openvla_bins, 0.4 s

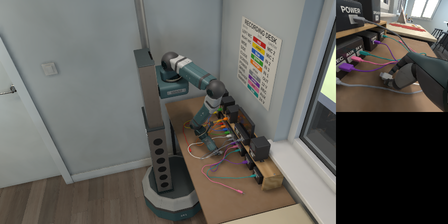R 325 258 1611, 60 59 53, 12 59 -80, 7, tips 16 31 125, 15 61 126, 7 44 66. Base. Camera 1219, -9 -79 -60

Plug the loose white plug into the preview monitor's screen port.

128 130 127 133 181 109 0 128 128 128 128 128 128 128 128 128 128 128 128
